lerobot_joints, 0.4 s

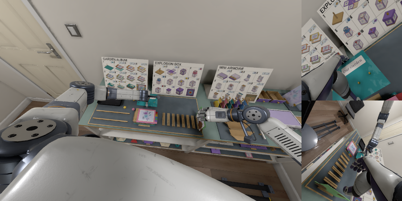R joints 40 60 -57 110 91 -55 -77, 469 -189 222, 35 7 -93, -25 97 -2, 60, tips 15 9 125, 21 84 125, 4 84 125, -12 85 122, -27 87 109. L joints 53 41 -91 86 19 -56 89, 579 227 63, 1 0 -100, -97 -25 -1, 96, tips 17 23 117, 21 -119 117, 4 -118 119, -13 -117 116, -28 -109 99. Torso joints 820. Base. Head 21 55. Camera 118 26 771, 54 20 -82, 36 -93 0
{"right_j1.pos": 40.4, "right_j2.pos": 59.6, "right_j3.pos": -56.8, "right_j4.pos": 110.4, "right_j5.pos": 91.0, "right_j6.pos": -55.1, "right_j7.pos": -76.6, "right_grip.pos": 62, "right_thumb_x.pos": 15.1, "right_thumb_y.pos": 9.3, "right_thumb_z.pos": 124.6, "right_index_x.pos": 20.9, "right_index_y.pos": 83.9, "right_index_z.pos": 125.5, "right_middle_x.pos": 3.9, "right_middle_y.pos": 84.3, "right_middle_z.pos": 125.5, "right_ring_x.pos": -12.5, "right_ring_y.pos": 85.1, "right_ring_z.pos": 121.9, "right_little_x.pos": -27.4, "right_little_y.pos": 86.8, "right_little_z.pos": 109.4, "left_j1.pos": 52.6, "left_j2.pos": 40.6, "left_j3.pos": -90.8, "left_j4.pos": 86.2, "left_j5.pos": 18.7, "left_j6.pos": -55.6, "left_j7.pos": 89.3, "left_grip.pos": 100, "left_thumb_x.pos": 16.7, "left_thumb_y.pos": 22.7, "left_thumb_z.pos": 116.7, "left_index_x.pos": 21.1, "left_index_y.pos": -118.7, "left_index_z.pos": 116.6, "left_middle_x.pos": 3.9, "left_middle_y.pos": -117.6, "left_middle_z.pos": 118.6, "left_ring_x.pos": -12.6, "left_ring_y.pos": -117.3, "left_ring_z.pos": 116.1, "left_little_x.pos": -27.9, "left_little_y.pos": -108.9, "left_little_z.pos": 98.6, "t1.pos": 820.4, "forward.pos": 0.0, "left.pos": 0.0, "turn_left.pos": 0.0, "pan.pos": 20.9, "tilt.pos": 54.9}

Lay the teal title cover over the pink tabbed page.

{"right_j1.pos": 40.5, "right_j2.pos": 59.5, "right_j3.pos": -56.7, "right_j4.pos": 110.4, "right_j5.pos": 91.1, "right_j6.pos": -55.2, "right_j7.pos": -76.6, "right_grip.pos": 62, "right_thumb_x.pos": 15.2, "right_thumb_y.pos": 9.4, "right_thumb_z.pos": 124.6, "right_index_x.pos": 20.9, "right_index_y.pos": 84.2, "right_index_z.pos": 125.5, "right_middle_x.pos": 3.9, "right_middle_y.pos": 84.5, "right_middle_z.pos": 125.5, "right_ring_x.pos": -12.4, "right_ring_y.pos": 85.4, "right_ring_z.pos": 121.8, "right_little_x.pos": -27.0, "right_little_y.pos": 86.9, "right_little_z.pos": 109.3, "left_j1.pos": 46.3, "left_j2.pos": 46.4, "left_j3.pos": -91.9, "left_j4.pos": 105.2, "left_j5.pos": 9.4, "left_j6.pos": -65.9, "left_j7.pos": 99.4, "left_grip.pos": 100, "left_thumb_x.pos": 12.7, "left_thumb_y.pos": 20.6, "left_thumb_z.pos": 117.4, "left_index_x.pos": 21.0, "left_index_y.pos": -111.8, "left_index_z.pos": 119.5, "left_middle_x.pos": 4.0, "left_middle_y.pos": -113.7, "left_middle_z.pos": 119.6, "left_ring_x.pos": -12.8, "left_ring_y.pos": -113.0, "left_ring_z.pos": 118.0, "left_little_x.pos": -28.0, "left_little_y.pos": -108.7, "left_little_z.pos": 98.7, "t1.pos": 819.7, "forward.pos": 0.0, "left.pos": 0.0, "turn_left.pos": 0.0, "pan.pos": 20.8, "tilt.pos": 54.9}
